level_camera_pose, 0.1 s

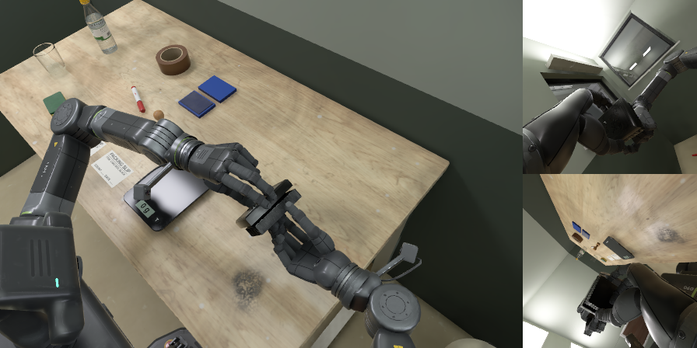R -20 532 299, -60 -54 59, -39 84 38, 37, tips 18 13 126, 22 88 125, 5 43 114, -11 45 115, -20 38 94. L -60 509 311, 75 53 -40, -39 84 38, 63, tips 16 -7 125, 24 -85 125, 6 -85 125, -10 -43 56, -22 -42 51. Camera 799, -9 81 58, 99 11 0
R495633325440446559461584538037t500500500i500500500m500500500r500500500l500500500 L485627328575553460461584538063t500500500i500500500m500500500r500500500l500500500

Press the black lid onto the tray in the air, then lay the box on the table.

R495633324440446559461584538022t500505499i500496500r500500501l500501500 L485628328578550462462586535048t500483499i500509500m500508499l501501501
